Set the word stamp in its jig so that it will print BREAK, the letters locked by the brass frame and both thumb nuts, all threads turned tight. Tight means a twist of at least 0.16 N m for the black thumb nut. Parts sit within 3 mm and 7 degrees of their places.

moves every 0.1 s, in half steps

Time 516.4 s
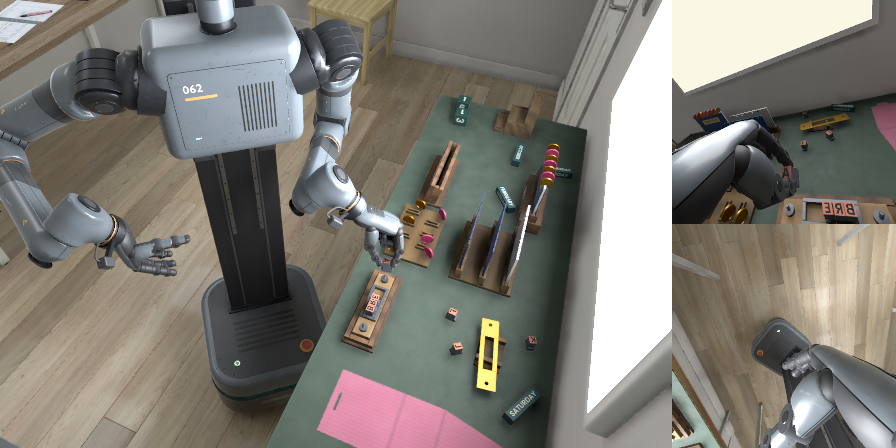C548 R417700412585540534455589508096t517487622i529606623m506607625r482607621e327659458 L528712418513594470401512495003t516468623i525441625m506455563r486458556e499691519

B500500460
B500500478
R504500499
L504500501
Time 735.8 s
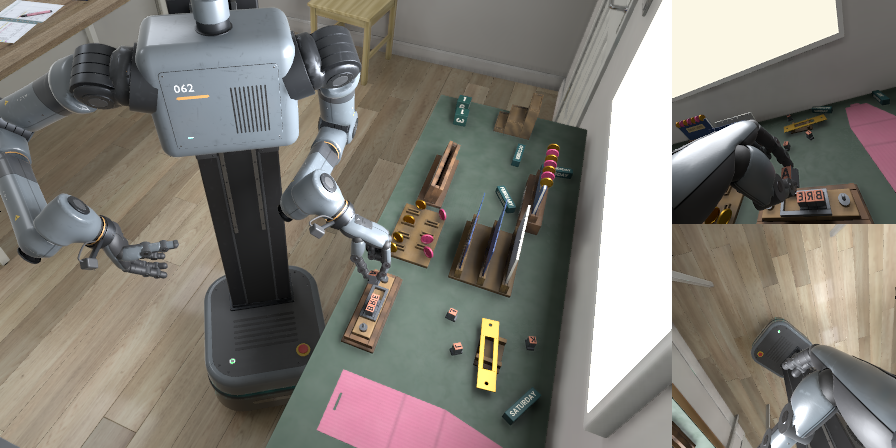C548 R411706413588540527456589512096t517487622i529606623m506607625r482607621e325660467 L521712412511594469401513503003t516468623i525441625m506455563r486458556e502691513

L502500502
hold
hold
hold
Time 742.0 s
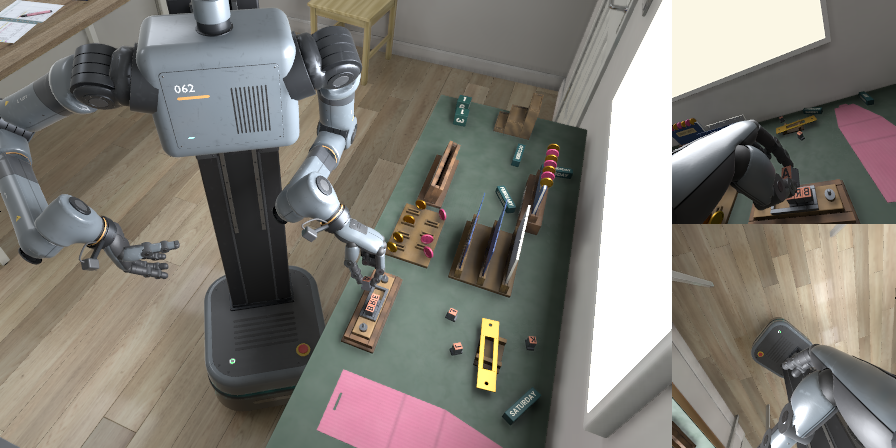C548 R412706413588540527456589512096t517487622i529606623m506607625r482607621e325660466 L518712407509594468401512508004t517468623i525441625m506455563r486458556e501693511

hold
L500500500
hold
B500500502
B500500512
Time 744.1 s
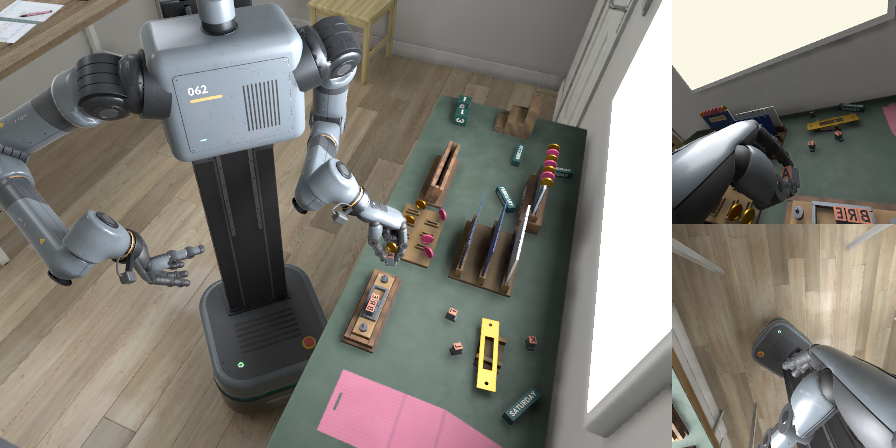C548 R425706409582540542455589504096t517487622i529606623m506607625r482607621e330660446 L532711425515594471402512488004t517468623i525441625m506455563r486458556e495692522

L516502523500492500500
L509502514
L503502503500498498500
L500500500
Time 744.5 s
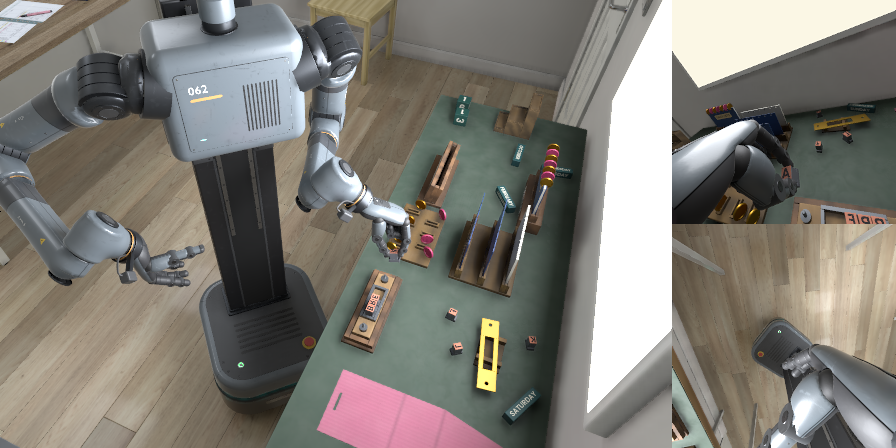C548 R425706409582540542455589504096t517487622i529606623m506607625r482607621e330660446 L534712427517594471402513485004t517468623i525441625m506455563r486458556e495691524

hold
B500500498
B500500488
B500500471
R498500500 B500500454
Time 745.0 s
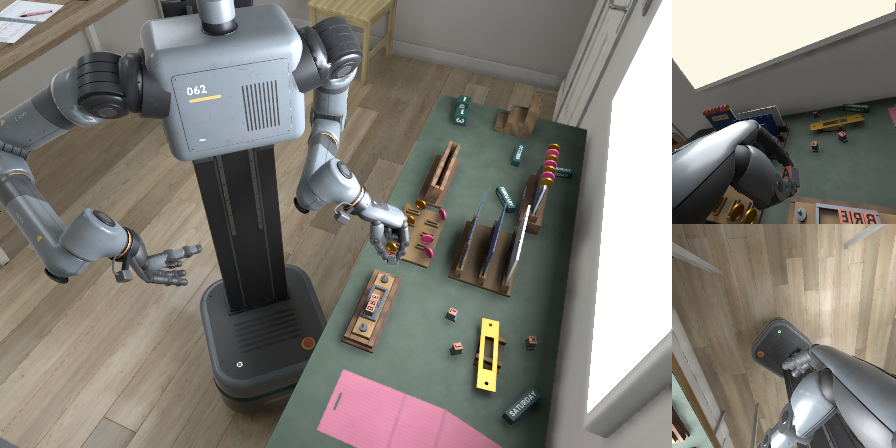C548 R422706410583540539455589505096t517487622i529606623m506607625r482607621e329660450 L532712424516594471402513488004t517468623i525441625m506455563r486458556e496691522

L498500498t502484495 B500500447
B500500453
B500500468
hold
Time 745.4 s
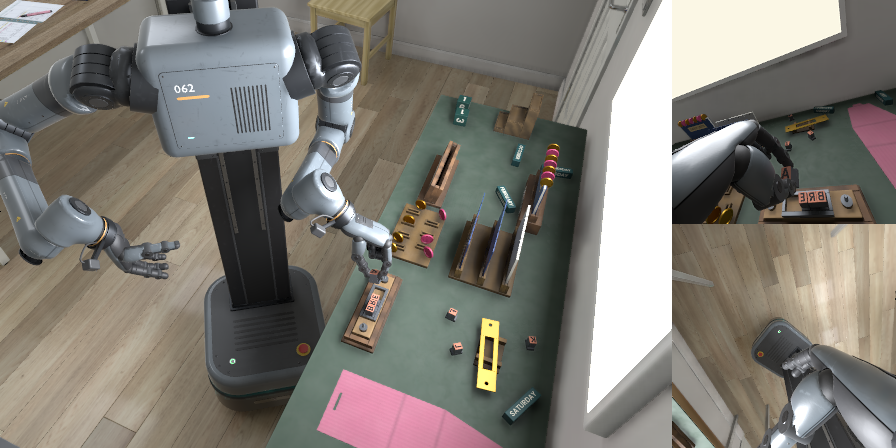C548 R411706413588540527456589512096t517487622i529606623m506607625r482607621e325660467 L522712412512594469401513502003t515468623i525441625m506455563r486458556e501691514

R504500499 L504500501
L502500502
hold
hold
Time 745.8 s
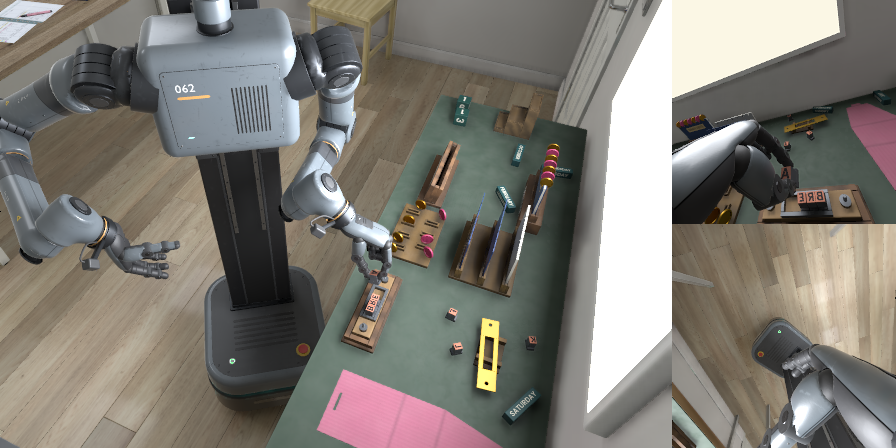C548 R412706413588540527456589512096t517487622i529606623m506607625r482607621e325660466 L522712412512594469401513502003t515468623i525441625m506455563r486458556e501691514

hold
Lt505484495
hold
hold
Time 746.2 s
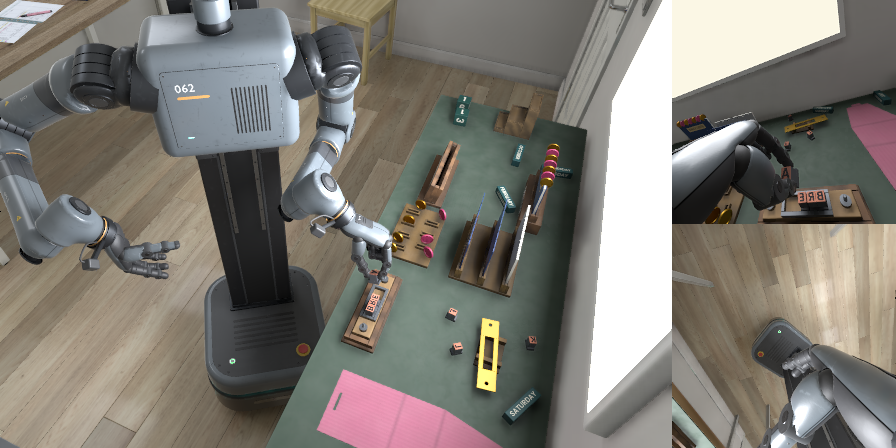C548 R412706413588540527456589512096t517487622i529606623m506607625r482607621e325660466 L522712412512594469401513502003t516468623i525441625m506455563r486458556e501691514

L498500498
L492498492500504502500
L486496483500506502500
L481498480500508500500
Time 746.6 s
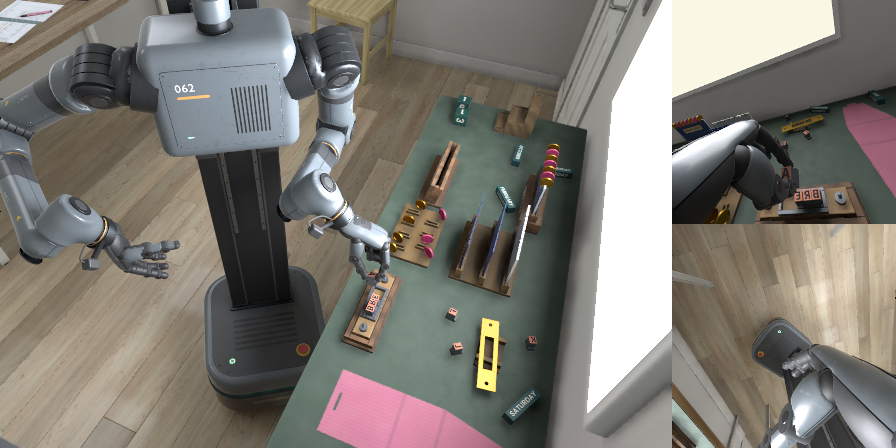C548 R412706413588540527456589512096t517487622i529606623m506607625r482607621e325660466 L520711410510594469401512504003t516468623i525441625m506455563r486458556e501692512

L481502482500508500500
L489502488
hold
L500500500
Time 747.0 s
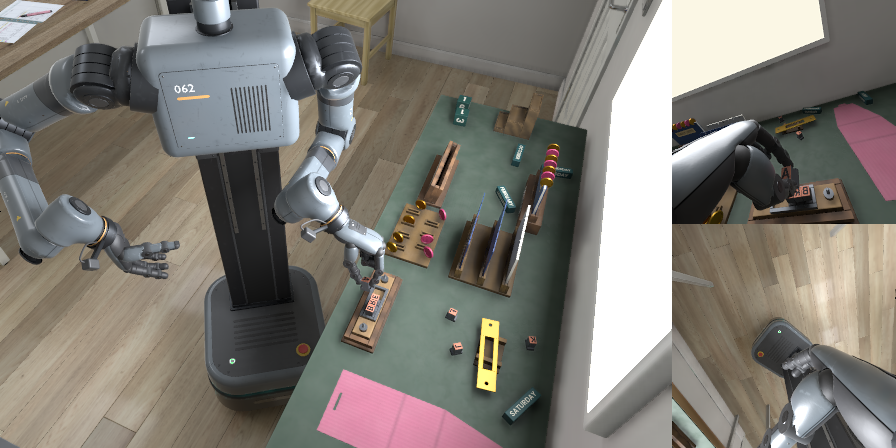C548 R412706413588540527456589512096t517487622i529606623m506607625r482607621e325660466 L518712407509594468401512508003t516468623i525441625m506455563r486458556e500693510

hold
B500500502
B500500512
B500500529
R502500500 B500500546
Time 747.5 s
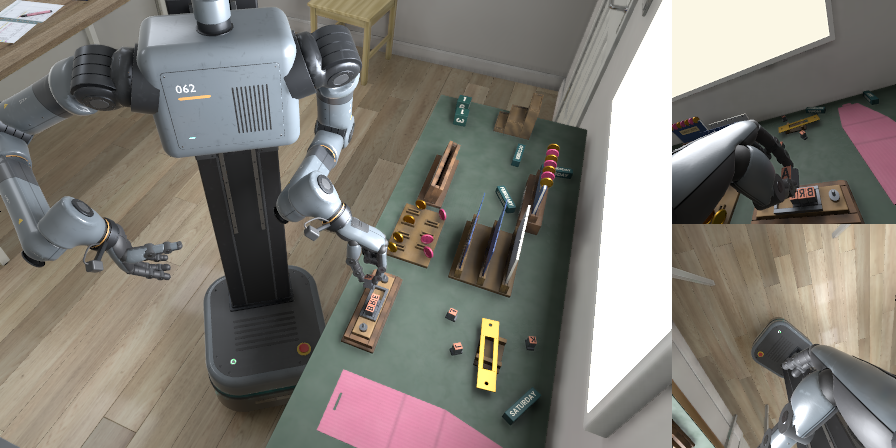C548 R414706412587540530456589510096t517487622i529606623m506607625r482607621e326660462 L520712410510594469401512504003t516468623i525441625m506455563r486458556e499693513

L502502502 B500500553
B500500548
B500500532
B500500512
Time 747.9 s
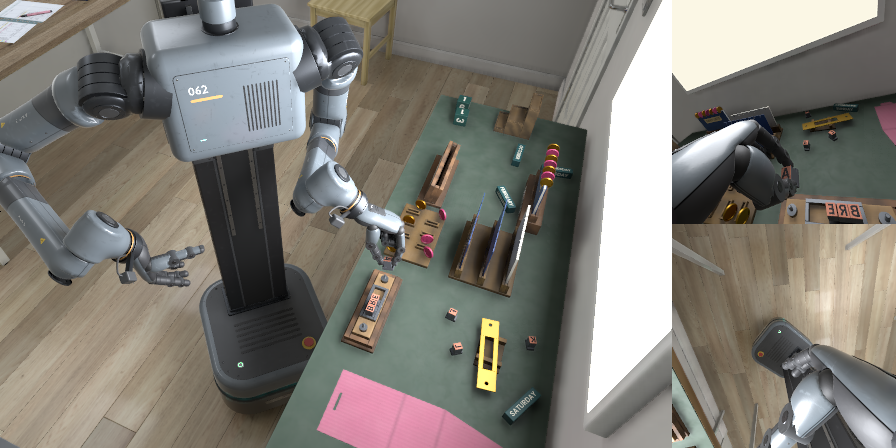C548 R426706409581540542455589504096t517487622i529606623m506607625r482607621e330660446 L531712423514594470401512490003t516468623i525441625m506455563r486458556e495693521

L498498498
hold
hold
hold
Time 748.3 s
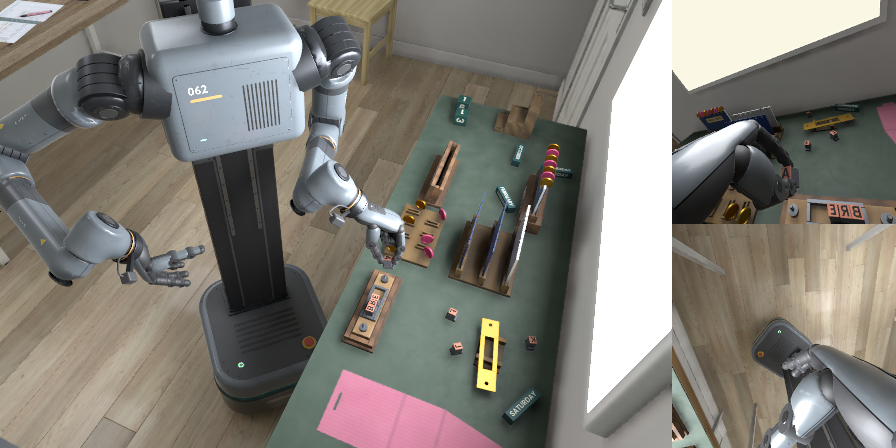C548 R425706409582540542455589504096t517487622i529606623m506607625r482607621e330660446 L530712422515594470401512490003t516468623i525441625m506455563r486458556e495693521

hold
hold
L506498509500496500500
L513496520500494500500
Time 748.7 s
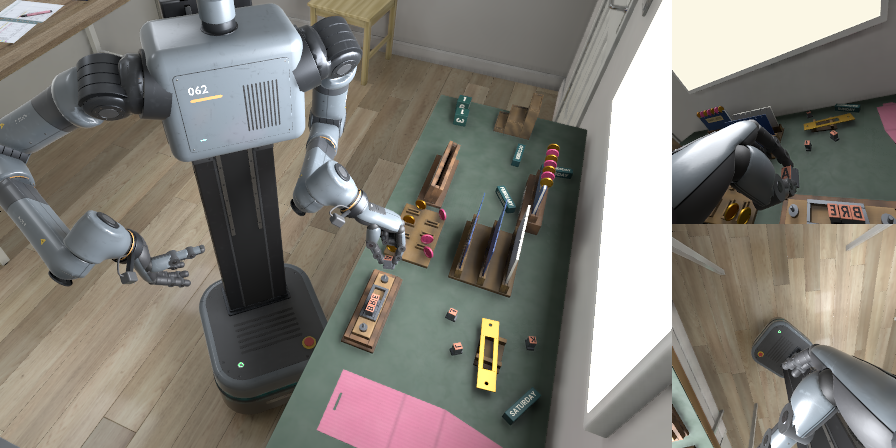C548 R425706409582540542455589504096t517487622i529606623m506607625r482607621e330660446 L531712423515594471401512489003t516468623i525441625m506455563r486458556e495693521

L516498525500494500500
L516502523500494498500
L509504514500494498500
hold
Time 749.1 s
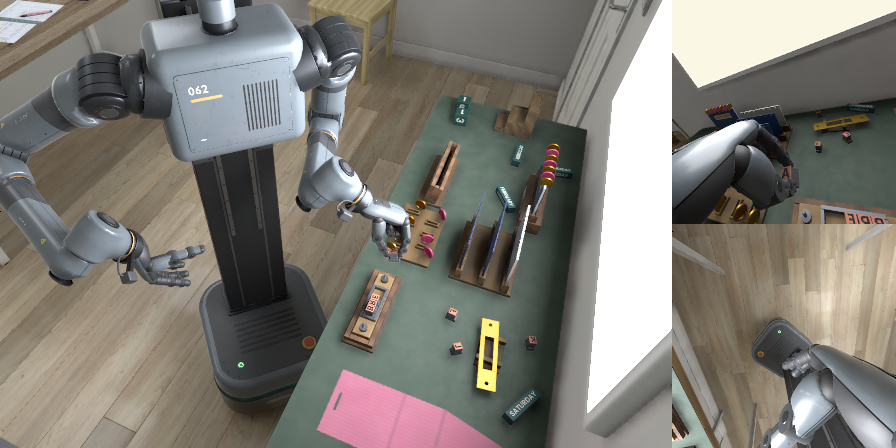C548 R425706409582540542455589504096t517487622i529606623m506607625r482607621e330660446 L534712427517594471402513485003t516468623i525441625m506455563r486458556e494691524

L500500500
hold
B500500498
B500500489
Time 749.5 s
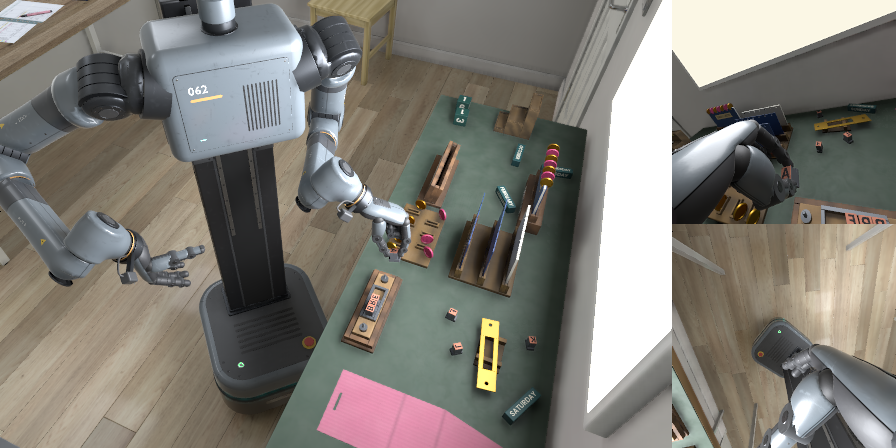C548 R425706409582540542455589504096t517487622i529606623m506607625r482607621e330660446 L534712427517594471402513485003t516468623i525441625m506455563r486458556e494691524

B500500471
R498500500 L498500498 B500500454
B500500447
B500500453
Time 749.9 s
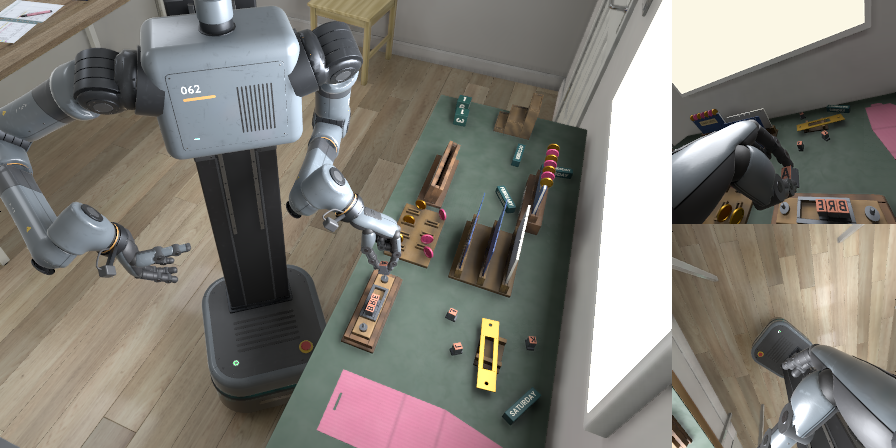C548 R416706411586540532455589509096t517487622i529606623m506607625r482607621e326660460 L526712417513594469401513496003t516468623i525441625m506455563r486458556e498691518

B500500468
hold
R504500499 L504500501
hold
